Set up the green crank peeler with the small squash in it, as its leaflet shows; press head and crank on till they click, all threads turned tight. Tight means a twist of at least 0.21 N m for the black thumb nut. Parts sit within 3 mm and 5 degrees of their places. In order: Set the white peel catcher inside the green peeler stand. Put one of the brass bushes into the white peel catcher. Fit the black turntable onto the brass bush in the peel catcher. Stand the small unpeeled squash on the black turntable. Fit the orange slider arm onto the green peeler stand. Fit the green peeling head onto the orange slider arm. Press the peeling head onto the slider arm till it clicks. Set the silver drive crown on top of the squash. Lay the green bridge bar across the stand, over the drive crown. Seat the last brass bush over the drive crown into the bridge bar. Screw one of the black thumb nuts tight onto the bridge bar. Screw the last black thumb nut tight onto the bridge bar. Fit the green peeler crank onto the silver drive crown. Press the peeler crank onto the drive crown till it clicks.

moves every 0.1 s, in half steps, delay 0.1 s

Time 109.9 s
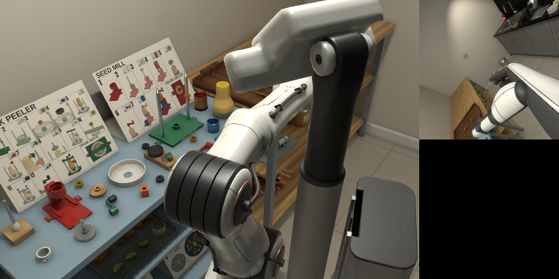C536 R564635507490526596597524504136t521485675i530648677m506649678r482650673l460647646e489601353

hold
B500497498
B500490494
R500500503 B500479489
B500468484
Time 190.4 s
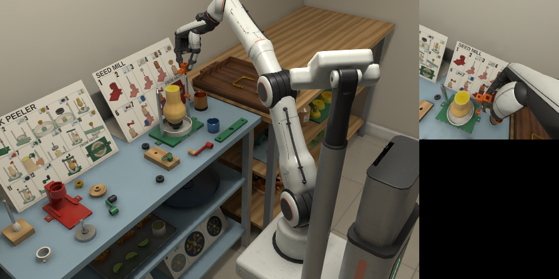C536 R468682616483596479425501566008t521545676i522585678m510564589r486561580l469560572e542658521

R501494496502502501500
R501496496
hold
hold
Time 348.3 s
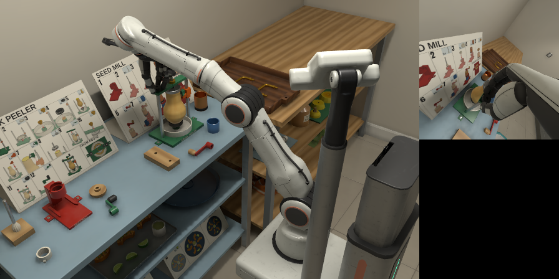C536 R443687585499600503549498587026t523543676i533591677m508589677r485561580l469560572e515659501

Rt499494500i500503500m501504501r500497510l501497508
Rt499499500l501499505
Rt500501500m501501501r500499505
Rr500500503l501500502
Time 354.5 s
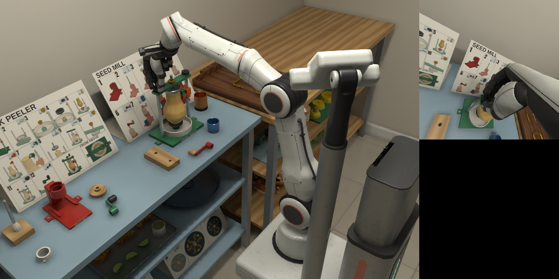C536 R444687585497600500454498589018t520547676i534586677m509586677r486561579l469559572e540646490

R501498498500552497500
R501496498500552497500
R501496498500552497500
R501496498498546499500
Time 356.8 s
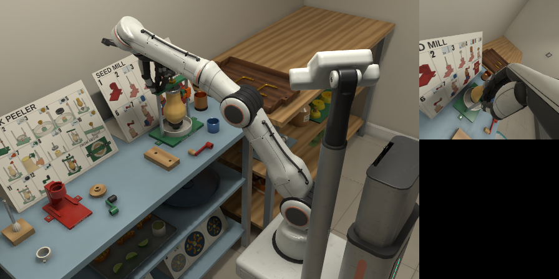C536 R443687585500600502550498587018t521547676i534586677m509585677r485561579l469560572e514660501

Rt502514496i498493498m500494498
Rt500501500i500500501m500499500
Rt500499500i500501500m500501500
Rt500499500i500502500m500502500
Rt500499499i500502499m500502499
Rt500498500i500503500m500503500
Rt500494500i500507500m500508500r500498505l501498505
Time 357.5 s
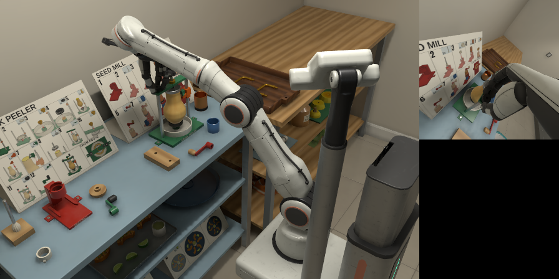C536 R443687585500600502550498587024t521543676i534589678m509588677r485561579l469560572e514660502

Rl500498504
Ri499504500r500497510l501497508
Rr500499506l500499505
Rr500500505l500500504
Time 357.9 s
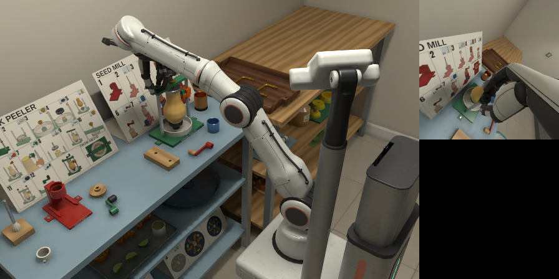C536 R443687585500600502550498587036t521538676i534595678m509595677r485559585l469557577e514660502

Rr500500503l501500502
Rr500500503l501500502
Rl501500502
Rr500499502l501500502
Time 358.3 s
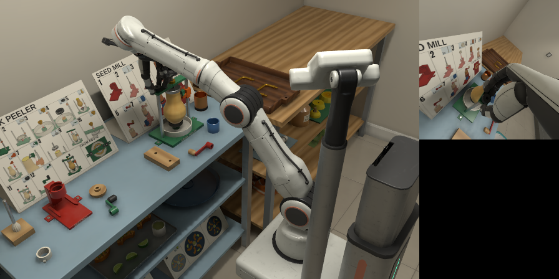C536 R443687585500600502550498587037t521537676i533595678m509595677r486558591l469556582e514660502

R503498500500496500500
R503498500502490501500r500499502l501499501
R504498498502482504500l500499501
R506498499501476506500
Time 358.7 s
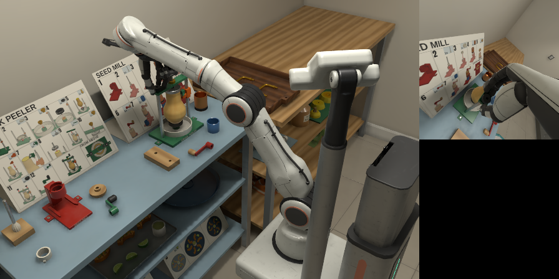C536 R443687585499600502543498590037t521537676i533595678m509595677r486557594l470556584e518657499

R506498499501470506500
R506498499502468507500l501500500
R506498499501466508500
R504498501501462508500m501500501
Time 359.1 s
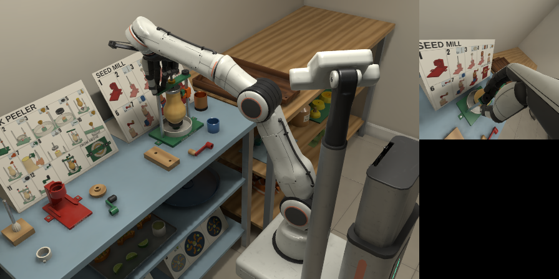C536 R444687585495600502524499597037t521537676i533595678m509595677r486557594l470555585e526652496

R504498501501460508500
R506498499502462511500
R506500499503466510500
R504500501502476507500m500502501
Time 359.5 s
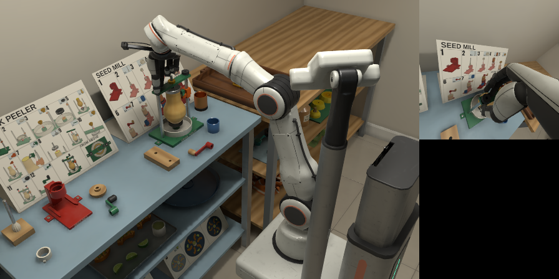C536 R444687585490599500495499600036t521537676i533595678m509594677r486557594l470555584e536647491

R503500500499486504500
hold
Rm500503501
hold
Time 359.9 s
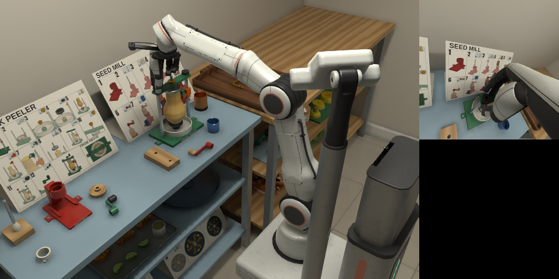C536 R444687585488599499485499599036t521537676i533595678m509594678r486557594l470555584e540646489

hold
R500500503
R501502506
R501502508m500503501
R500500507
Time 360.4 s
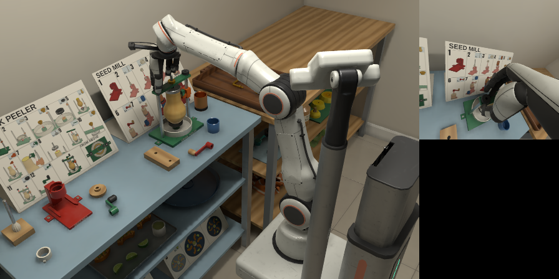C536 R444687586488599499486499599036t521537676i533595678m509594677r486557594l470555584e540646489

R496500509
R490500510m500503502
R483502512t501501500
R480502517
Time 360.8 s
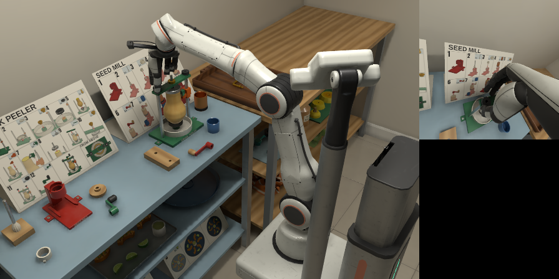C536 R441687588488599499486499599042t520533677i533595678m509598679r486557594l470555584e537647492

R482500524t502506499m500498499
R490500530t502508499
R498500523t500511499
Rt498512498
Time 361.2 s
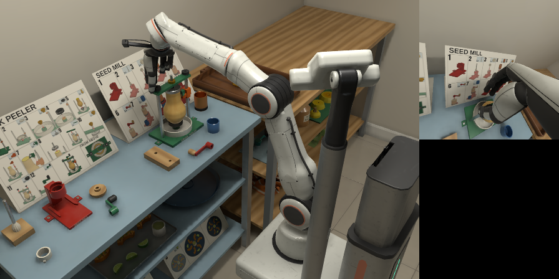C536 R438688592488599499486500599042t526533677i533595678m509596678r486557594l470555584e533649496

Rt495511498
R508496503t494509498
Rt493508498
R510496510t492507498
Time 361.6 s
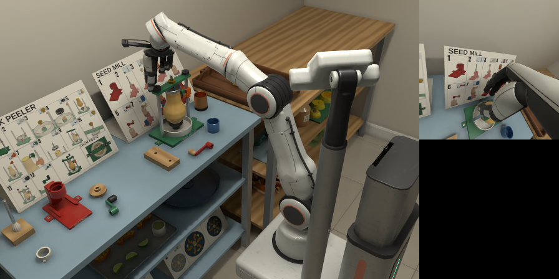C536 R438688592487599499486499599037t526538677i533595678m509596678r486557594l470555584e533649496

R516496522t491507498
R524498528t490508498
R535498527t488511498
R536498522t485514497
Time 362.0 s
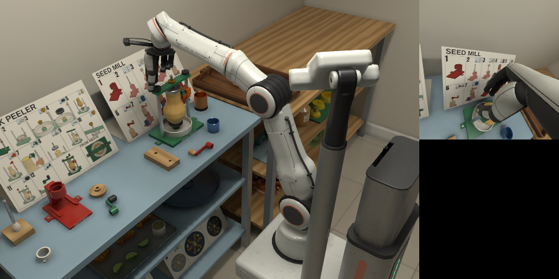C536 R439688594487599498486500599042t531532678i533595678m509596678r486557594l470555584e533649497

R531498518t481516496
Rt479517496
Rt477518496
Rt476519495
R515498514t474520495
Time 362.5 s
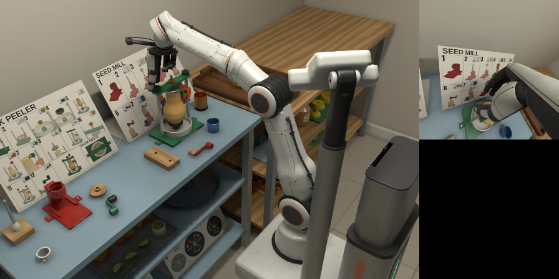C536 R440688595486599498488500599043t537531678i533595678m509596678r486557594l470555584e534649497

R503496510t472521494
R490496503t472522493
R486496492t472523492
R490492487t476523491
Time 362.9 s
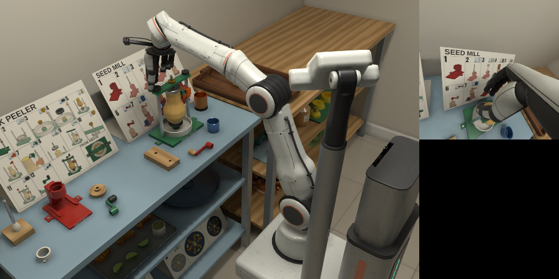C536 R437687593486599498488500599040t525534677i533595678m509596678r486557594l470555584e531650497

R498482496t480521492
R506472505504492498500t485517493
R510474503504484498500t490509496
R511484496501476498500t505492504
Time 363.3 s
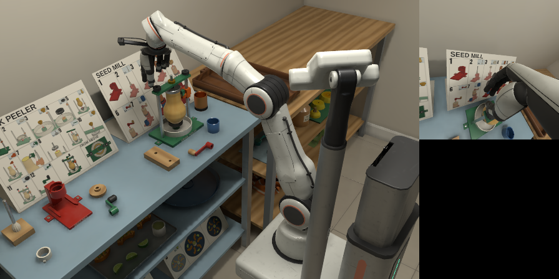C536 R436685592487599499486499599020t507555670i533595678m509596678r486557594l470555584e531650497

R509492492501466498500t515484507
R512496491502460497500t515484506
R512498491504460498500t510490503
R513496492503462500500
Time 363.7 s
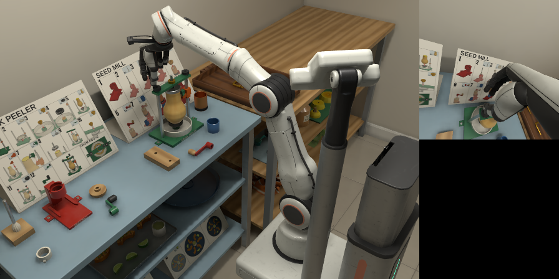C536 R438683590491600498459498591034t518541676i533595678m509596678r486557594l470555584e536648496

R512496491503464500500
R512498491504464498500
R512498491501466498500
R512498491501466498500
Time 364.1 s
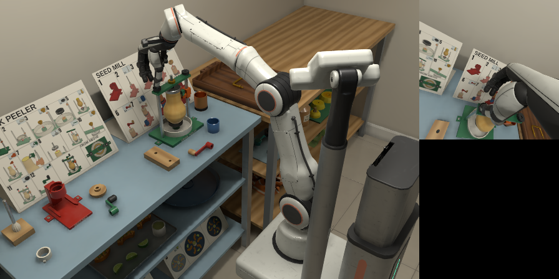C536 R439683589493600498437497578036t521538677i533595678m509596678r486557594l470555584e538647495

R512498491501466498500
R512498491501466498500
R512498491501466498500
R512498491501468498500
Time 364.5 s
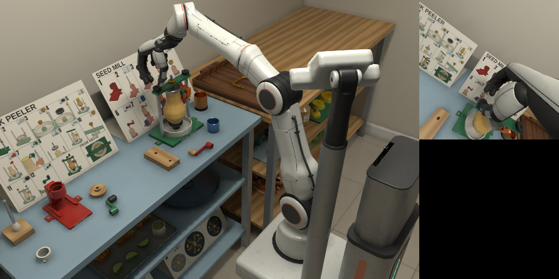C536 R442683587495600498419498559036t521538677i533595678m509596678r486557594l470555584e539648497

R510500493501470498500
R509506494501476498500
R506514495501486498500
R502518497t500506500i500496500m500494499
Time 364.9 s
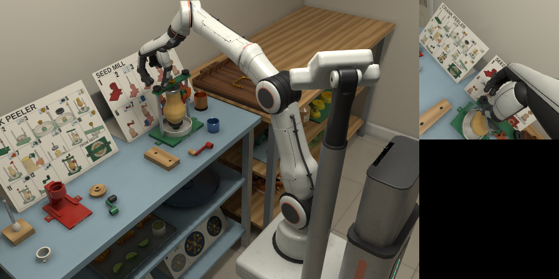C536 R443684586497600499408498539036t521538677i533595678m509596678r486557594l470555584e539649500

R501514498
R501510498i500496500m500495500
Rt500504500i500496500m500496500
Rt500504500i500496500m500496500
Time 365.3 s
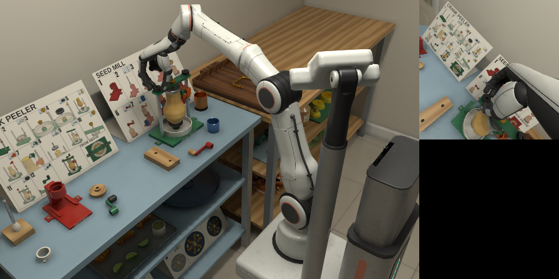C536 R444687585498600499407498537026t521544677i533591678m509590678r486557594l470555584e539648499

R503498500t500499500i500496500m500495500
Ri500501500m500495500
Rt501514496i499494498m500495498r500500498l500500499
Rt503529491i498487496m499489494r500500496l501500496
Rt504536487i498483495m499485492r500500496
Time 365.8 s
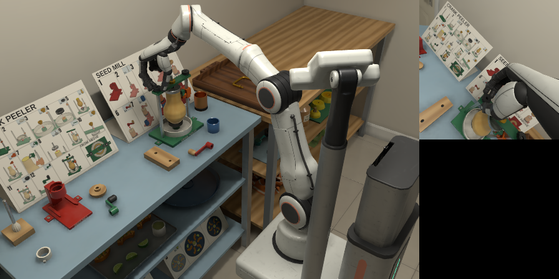C536 R444687586498600499407498537021t521545676i533588678m509586678r486557593l470555584e539648499

Rt503528490i498487496m499488494r500500496l501501496
R501498498500504500500t503528490i498486496r500500496l501501496
R501498498500514500500t503530489i497485495m499487494r500501496
R501498498500528500500t504533488i497484495m499486494r500501496l500501497
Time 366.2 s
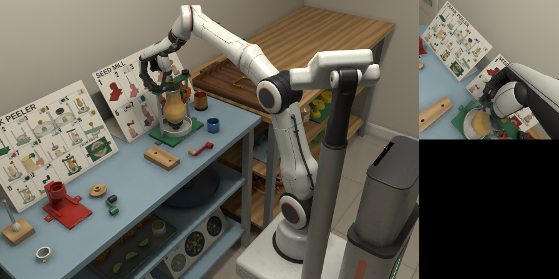C536 R444688585498600499408499538018t521547676i534588678m509585677r486557588l470556579e539648499

R502498497500542500500t504536486i496482494m499484493r500501496l500501497
R504498498500550500500t505539484i496481493m500483492r500501496l500501497
R503498500501552498500t505538484r500501496l500501497
R503498500501552498500
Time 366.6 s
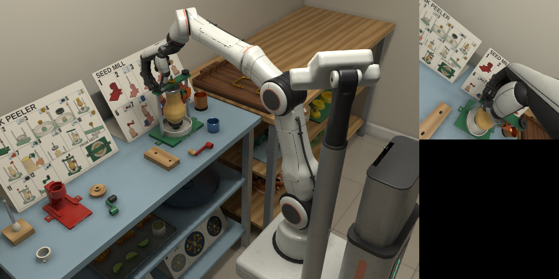C536 R444688585497600499422499563017t521548676i534588678m508585677r486558583l470558575e542646494

R502498497501552498500r499502498l500501498
R502498497501552498500
R501498498501552498500
R501498498500552497500i497480492r500502499
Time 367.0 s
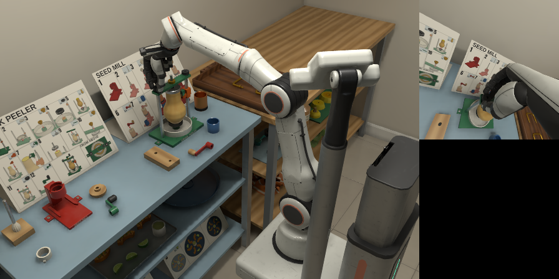C536 R444687585497600500458498591018t522548676i534588678m509585677r486560580l469559572e540646490

R503498500500552497500
R503496500500552497500
R503496500500552497500
R503496500500548497500
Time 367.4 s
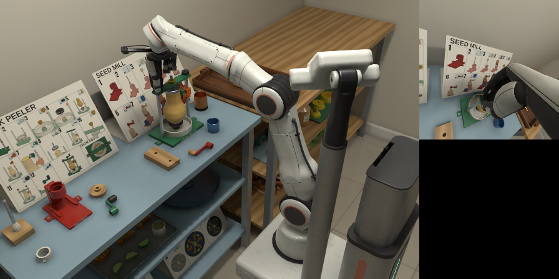C536 R444687585498600501491498600017t522548676i535588677m509585677r486561580l469559572e535648492

R503496500498538499500
R503496500498524499500
hold
hold
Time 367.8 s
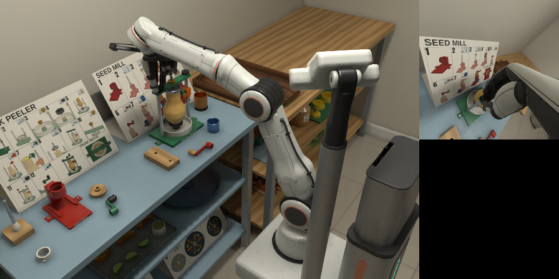C536 R444687585499600502520498598017t522548676i535588677m509585677r486561580l469559572e527651495

R504496501498508499500
R504496501500518500500
R503496500500530500500t503538484i496480493m499484493
R503496500498536499500
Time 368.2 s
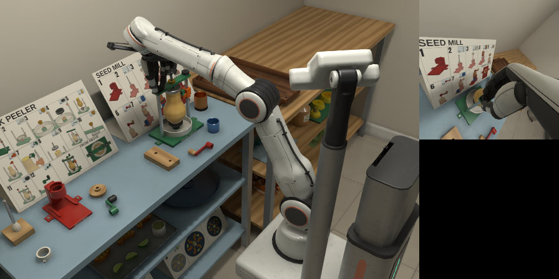C536 R443687585499600502527498596017t522548676i535588677m509585677r486561580l469559572e524653496

R503496500498532499500
R503498500498524499500
hold
R506498499
